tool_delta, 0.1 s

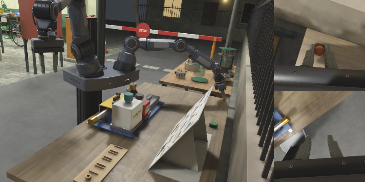R -332 254 865, -1 100 0, -81 0 -58, 36. L 686 567 1527, 40 91 -8, -20 0 -98, 19. Base. Camera 592, 3 35 94, 100 -7 0

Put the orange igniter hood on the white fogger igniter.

R500500500 L500502492499500503492 B500500500
